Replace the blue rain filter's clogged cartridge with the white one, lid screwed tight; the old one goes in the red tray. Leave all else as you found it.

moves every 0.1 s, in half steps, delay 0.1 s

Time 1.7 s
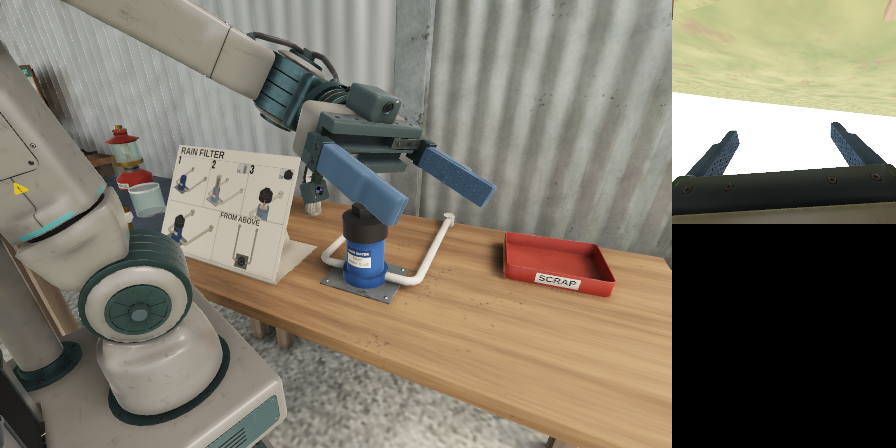C527 R525526304557529423575521563110e418470321

hold
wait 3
R501502503504502497500
R504508509512504495500
R507516517522508489500
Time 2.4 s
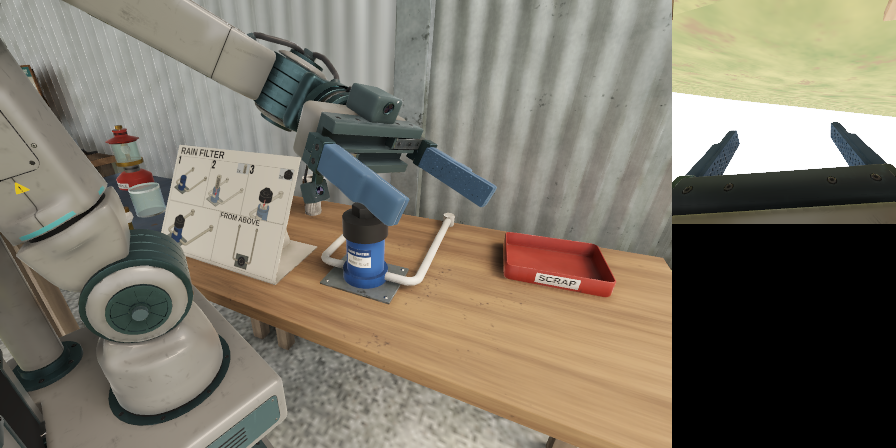C527 R525527305556530423576519563110e418470321

R510524528531514485500
R510530540540520481500
R513536552551526478500
R513544564558532472500
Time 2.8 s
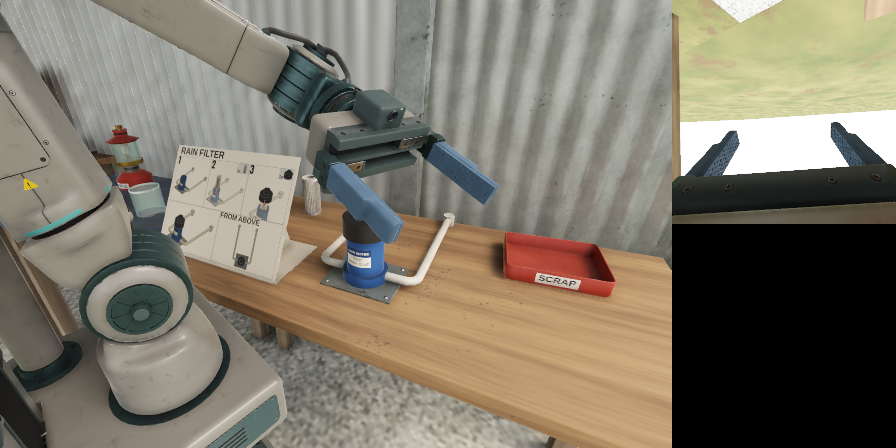C527 R527532311552542425583495555110e424468324

R512550579564538471500
R510554594568546471500
R506554610572552473500
R501554624572558476500
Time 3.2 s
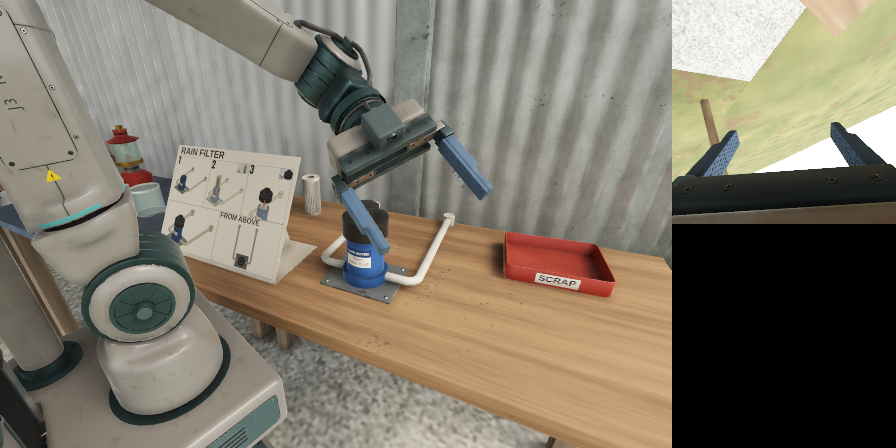C527 R529542328543564436589459519110e434467330

R496554634571564477500
R491550643569570483500
R485546649566572488500
R482540652562572495500
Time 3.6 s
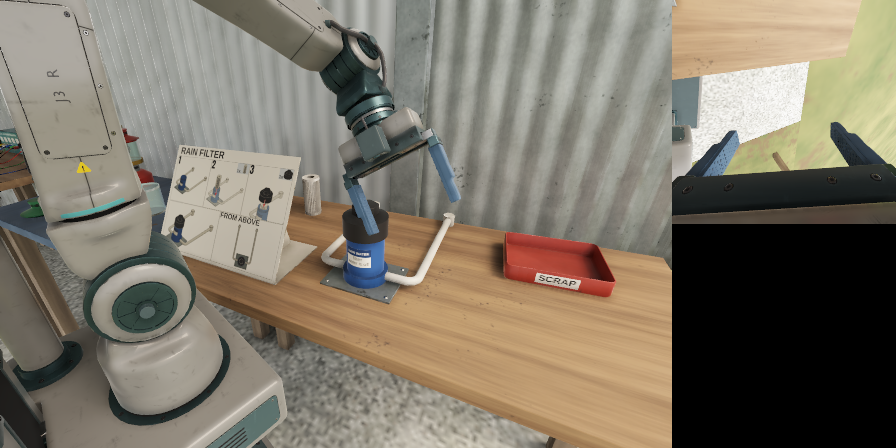C527 R528552355528585456576452456110e445467338

R476534649557572499500
R475528643550570504500
R473522633544566508500e529508543
R473516622536558508500
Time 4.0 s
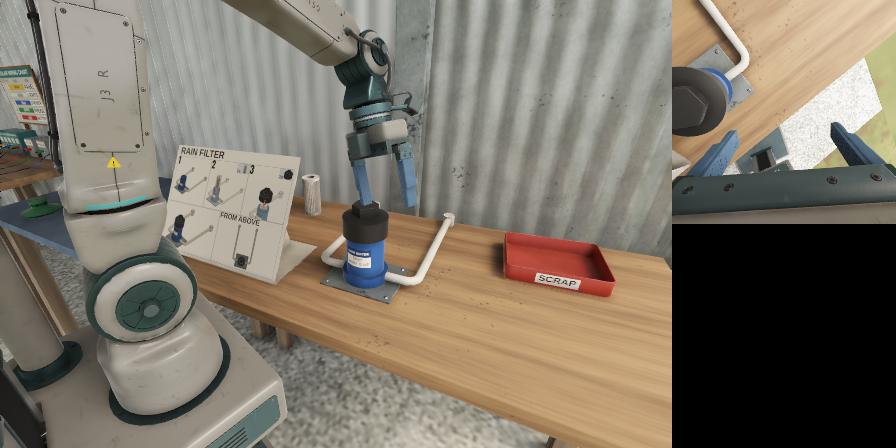C527 R523559385513597480540476412110e453468346

R472510606529550509500
R478508583524540511500
R484504564518530510500
R489502542512520507500
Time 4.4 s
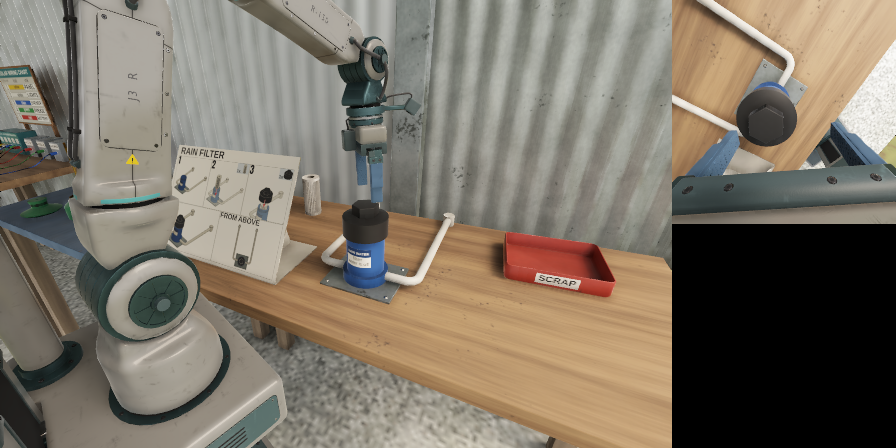C527 R518562405502600496509496400110e456470353

R493500521507510504500
hold
R500500500
R500500500500500500500
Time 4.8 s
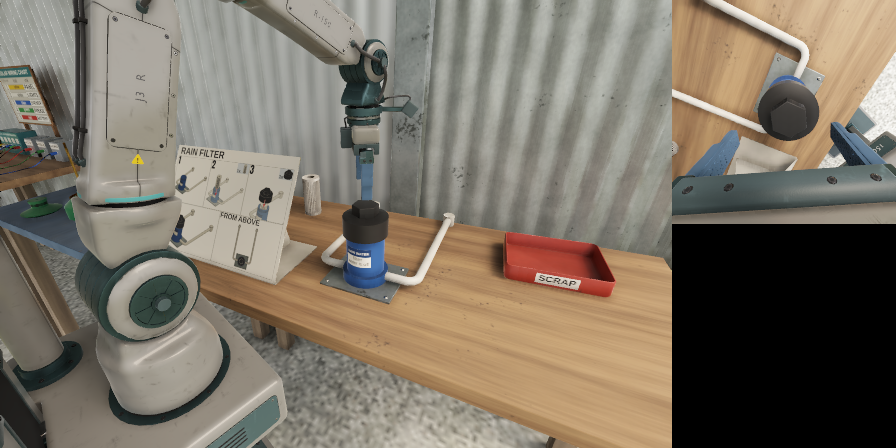C527 R517562409500600500502500400110e457470353

hold
R502506496500500500486
R504522488
R506538485500500500473
R505548491
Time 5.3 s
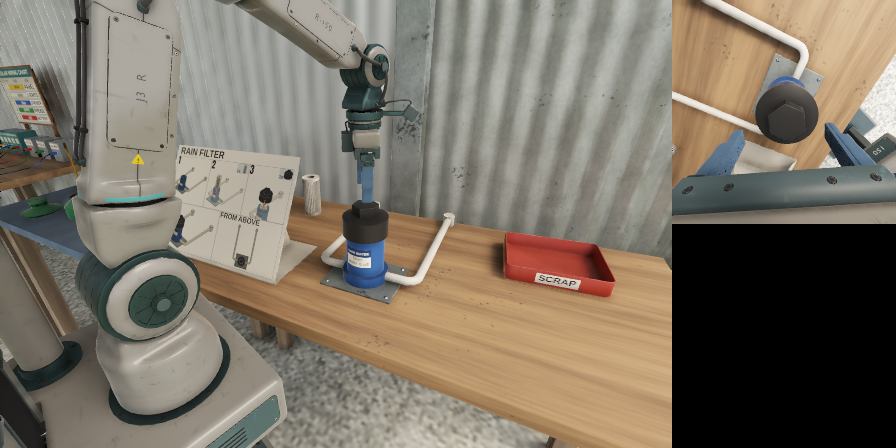C527 R518566408500600500502500400079e458470354

R503548499500500500491
R500540500
R500528500
hold
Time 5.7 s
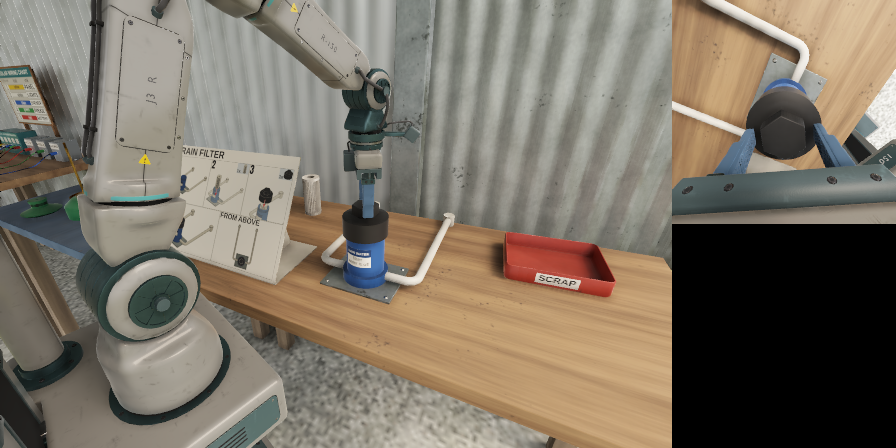C527 R518574407500600500502500400070e460471356

hold
hold
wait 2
R500500500500500500470
hold
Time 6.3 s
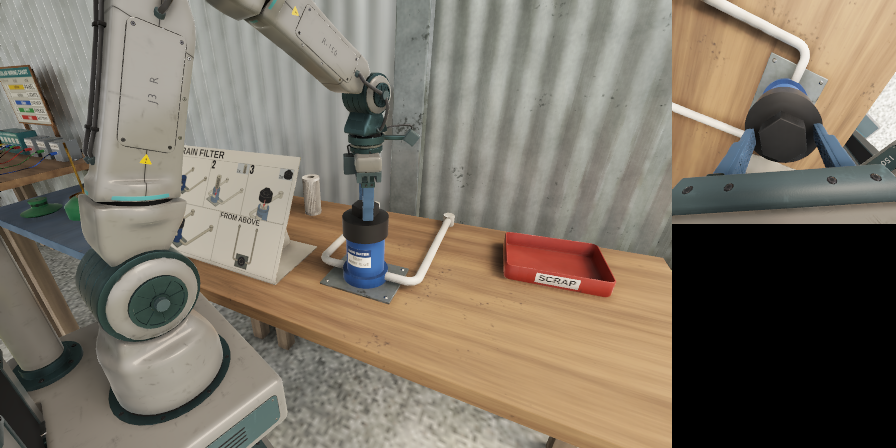C527 R518574407500600500502500400069e460471356

hold
hold
R499500497500486500500
R498500499500456500500
